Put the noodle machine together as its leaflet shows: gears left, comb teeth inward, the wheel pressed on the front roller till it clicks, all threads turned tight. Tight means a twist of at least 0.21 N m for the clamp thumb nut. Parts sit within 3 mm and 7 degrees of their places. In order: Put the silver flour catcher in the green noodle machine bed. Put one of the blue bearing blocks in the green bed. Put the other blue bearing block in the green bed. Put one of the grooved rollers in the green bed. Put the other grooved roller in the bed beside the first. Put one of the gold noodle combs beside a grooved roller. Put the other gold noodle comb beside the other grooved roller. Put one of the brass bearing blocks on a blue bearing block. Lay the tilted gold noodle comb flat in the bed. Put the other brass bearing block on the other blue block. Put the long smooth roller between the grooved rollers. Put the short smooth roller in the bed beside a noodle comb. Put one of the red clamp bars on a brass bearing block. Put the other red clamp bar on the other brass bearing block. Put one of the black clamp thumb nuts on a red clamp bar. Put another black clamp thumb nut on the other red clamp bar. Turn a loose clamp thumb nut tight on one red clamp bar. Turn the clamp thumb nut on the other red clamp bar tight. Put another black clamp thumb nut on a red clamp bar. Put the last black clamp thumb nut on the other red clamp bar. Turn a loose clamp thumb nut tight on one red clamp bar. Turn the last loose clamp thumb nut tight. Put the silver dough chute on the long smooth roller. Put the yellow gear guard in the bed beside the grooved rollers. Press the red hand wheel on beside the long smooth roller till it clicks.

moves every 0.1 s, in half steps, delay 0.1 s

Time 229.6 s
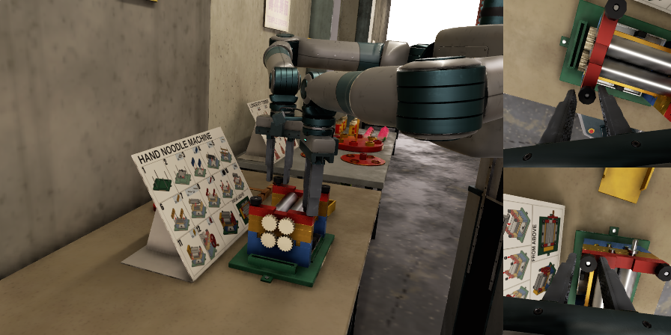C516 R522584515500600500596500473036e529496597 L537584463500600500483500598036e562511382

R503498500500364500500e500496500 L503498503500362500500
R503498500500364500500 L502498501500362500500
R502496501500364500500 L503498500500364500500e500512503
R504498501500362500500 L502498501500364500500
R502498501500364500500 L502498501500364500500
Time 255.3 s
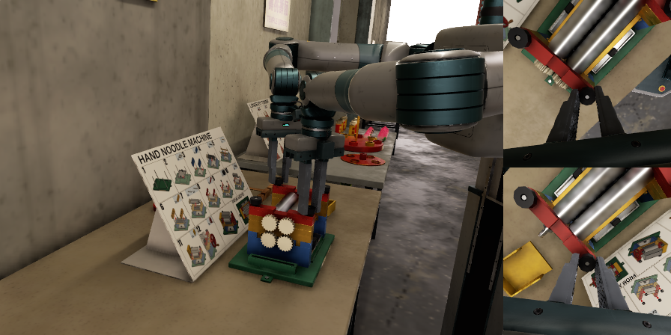C516 R522584515500600500405500468027e529499598 L536585463500600500587500550025e561508382

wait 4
R500498500500496500510 L503498500500500500511
R500498500500484500509
R502498501500446500500
R503500500500404500500
R503500500500376500500e498496493
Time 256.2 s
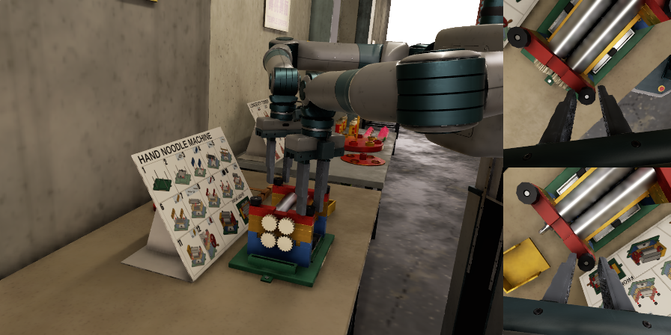C516 R522584515500600500409500458036e529499598 L536585463500600500587499550036e562508382

R503498500500364500500
R502498501502362501500 L502500501499496502500
R503498500500362500500 L503500500499490502500
R503498500500362500500 L504498501500458500500
R503498500500362500500e500494500 L504498501500416500500
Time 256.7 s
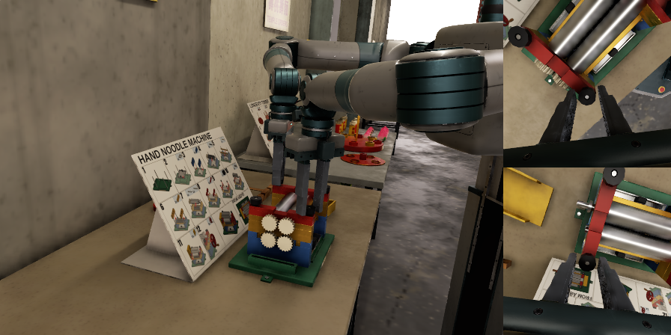C516 R522584515500600501485501401036e528498597 L536585463500600500586500552036e561508382

R503498500499362502500 L504498501500382500500
R503498500500362500500 L503498500500368500500
R503498500500362500500e500496503 L502496501500364500500
R502498501500362500500 L503500500500362500500
R502498501500362500500 L503500503500362500500e499512504
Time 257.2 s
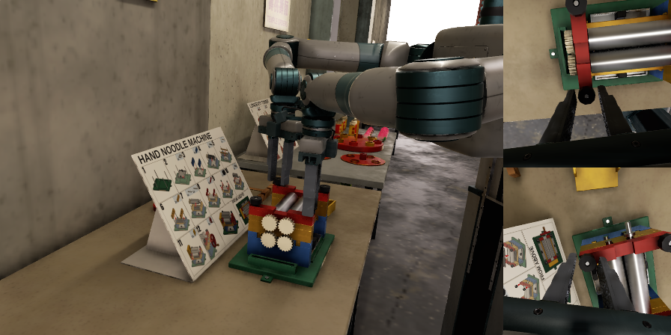C516 R522584515500600500578500438036e529497597 L537584463500600500522500597036e562511382

R502498501500362500500 L502498501500362500500
R503498500500362500500 L502498501500362500500
R503498500500362500500e500496500 L502498501500362500500
R503498500500362500500 L502500501500362500500
R503498500500362500500 L502498501500362500500e502516501
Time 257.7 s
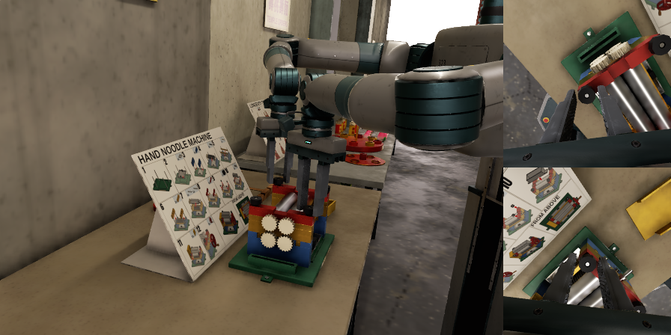C516 R522584515500600500593500536036e529496598 L537585463500600500427500568036e562514382

R503498500500362500500 L502498501500362500500
R503498500500362500500 L502498501500362500500
R503500500500370500500e498498493 L502500501500362500500
R502498501500408500500 L500498500499362502500
L501498498499362502500e502512501
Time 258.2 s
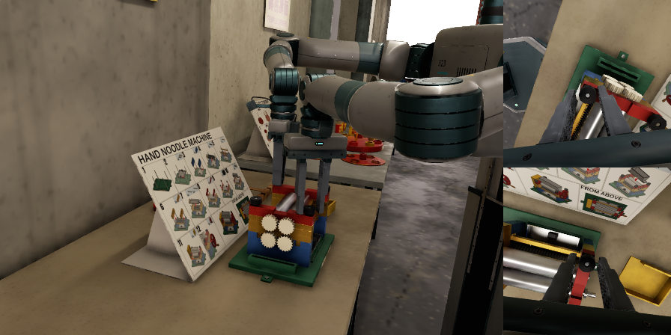C516 R522584515500600499516500599036e529496597 L536585463501600500404501471036e562518383

L503500500500362500500
L503498500500362500500
L500498500500362500500
L501498498500364500500
L503500500500394500500
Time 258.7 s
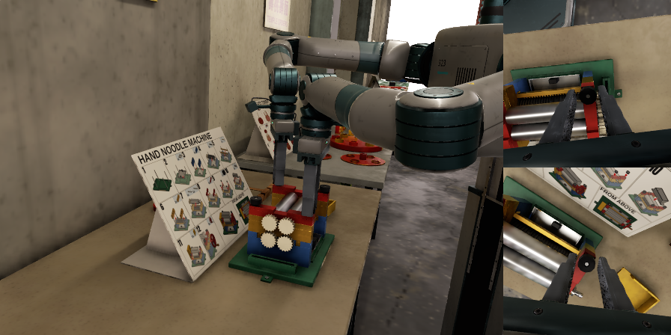C516 R522584515500600500496500600036e529495597 L536584463501600500477500403036e563521383

L503498500499440502500
hold
hold
L502498501500500500500
R503498500500500500464 L502498501500500500464
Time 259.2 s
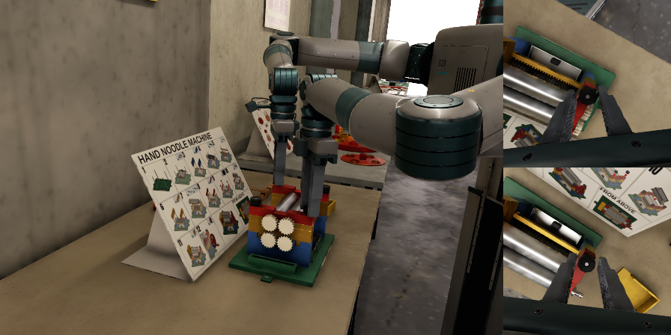C516 R522584515500600500496500600036e529495597 L536585463500600500524500403036e563524383

R503498500500502500500
R502498501500508500500
R502498501500540500500
R502498501500582500500
R502498501500614500500
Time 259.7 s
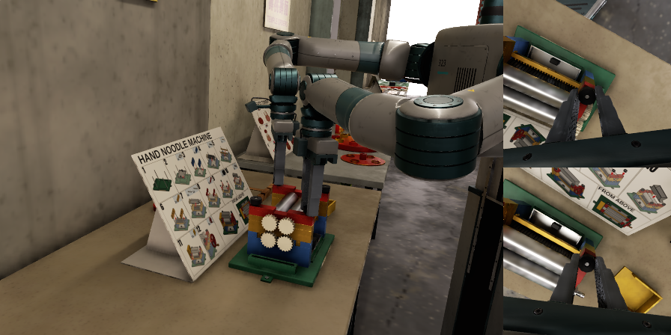C516 R522584515501600500503500600025e529495597 L536585463500600500524500403027e563524383

R503498500500628500500e498504493
R503498500500632500500
R501498498500634500500
R500498500500634500500e500504497 L503498503500504500500
R500498500500634500500 L502498504500510500500e496500502
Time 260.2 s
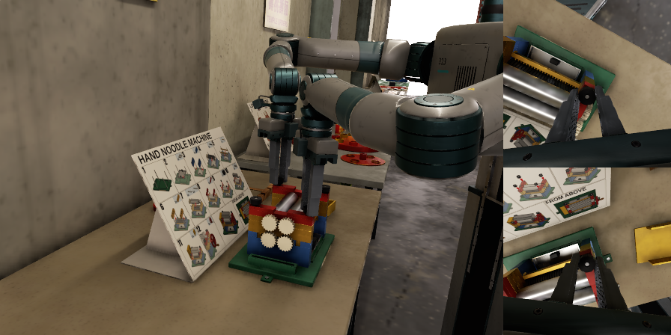C516 R522584515500600499582500557025e529496598 L536585463500600500524500403027e564523383

R500498500500634500500 L502498504500542500500e497492497
R500498500500636500500 L502498504500582500500
R500498500500636500500 L502498504500616500500
R500498500500634500500 L502498504500630500500
R500498500500634500500e498504496 L502498504500636500500
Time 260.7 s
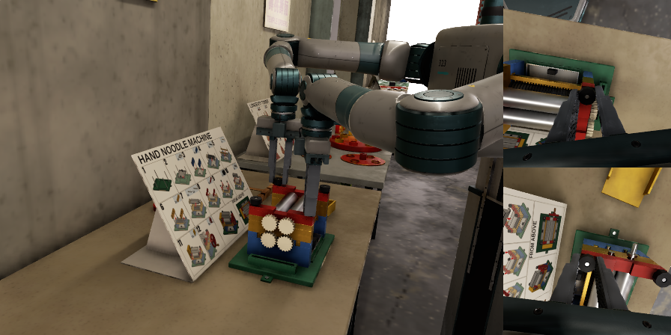C516 R522584515499600500592500460025e529497598 L536585463500600500484500401027e563522383

R500498500500634500500 L502498504500636500500
R500498500500634500500 L503498503500638500500
R499498502500634500500 L503498503500638500500
R499498502500622500500e498506499 L505498504500638500500e495480503
R499498502500606500500 L505498504500636500500
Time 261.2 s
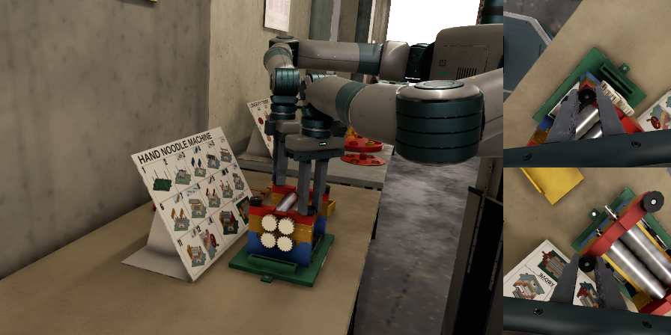C516 R522584515500600500516500401025e529498597 L536585463500600500408500461027e563518382

R499498502499574502500 L505498504500636500500
L505498504500636500500
L505498504500616500500
L505498504500586500500
L503498503500562500500
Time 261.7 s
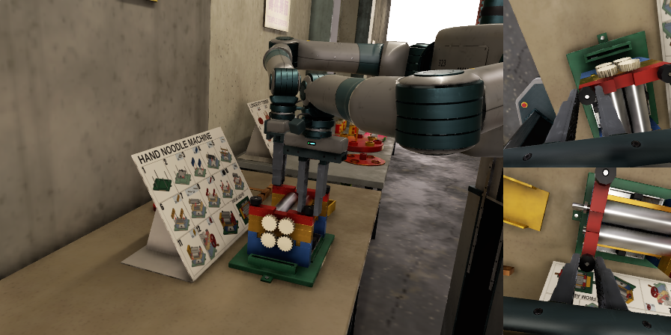C516 R522584515500600500467500406025e529499598 L536585463500600500417500556027e562515382

L503498503500550500500
L503498503500548500500
L503498503500548500500
L503498503500548500500
L503498503500548500500
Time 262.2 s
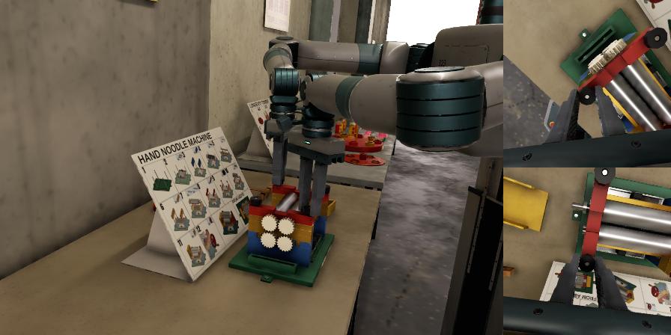C516 R522584515500600500466500406025e529499598 L536585463500600500446500584027e562514382

L503498503500548500500
L504498501500548500500e497490503
L504498501500548500500
L504498501500548500500
L502498501500544500500
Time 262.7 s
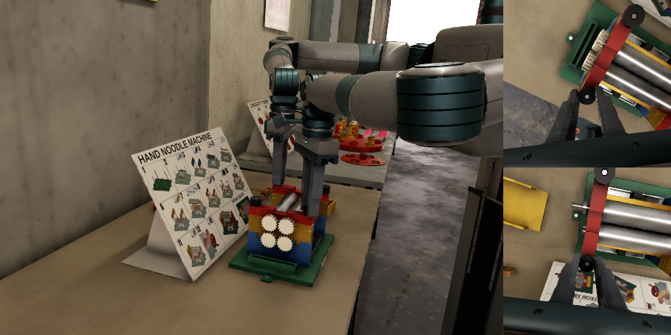C516 R522584515500600500466500406025e529499598 L536585463500600500477500597027e562512382

L502498501500536500500
L502498501500532500500
L502498501500528500500
L502498501500528500500
L502498501500528500500
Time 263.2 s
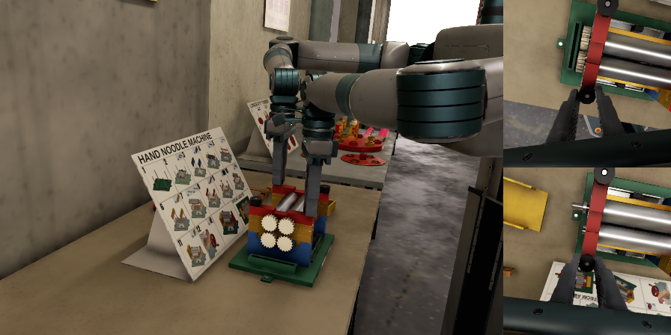C516 R522584515500600500466500406025e529499598 L537585463500600500504500600026e562511382

L502498501500522500500
hold
hold
hold
R499498502502512501500
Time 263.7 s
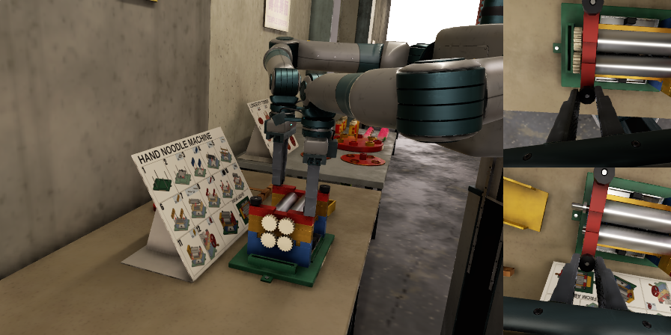C516 R522584515500600500466500406025e529499598 L537585463500600500517500599025e562511382

R499498502500524500500
R499498502500532500500
R499498502500534500500
R499498502502526501500
hold
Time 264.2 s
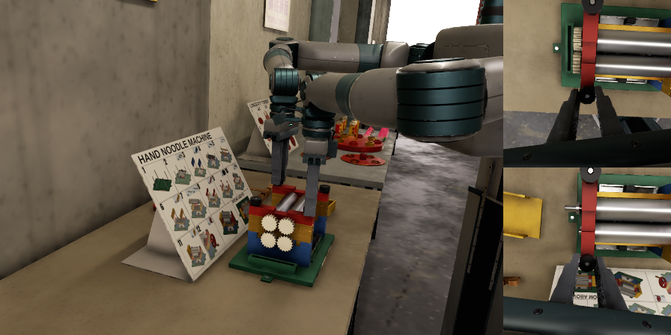C516 R522584515500600500451500413025e529499598 L537585463500600500517500599025e562511382

hold
hold
hold
R500498500500502500540 L502498501500500500515
R500498500500502500540
R500498500500502500540
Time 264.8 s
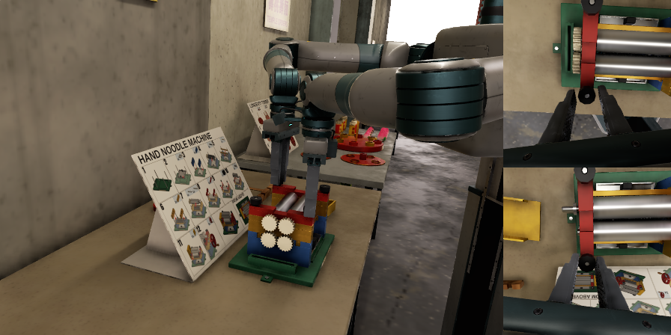C516 R522584515500600500448500414043e529499598 L537585463500600500517500598040e562511382

R502500501502502501522
hold
hold
R504482501500502500500e500486497 L502488501
R503452503500506500500e503468505 L502466501
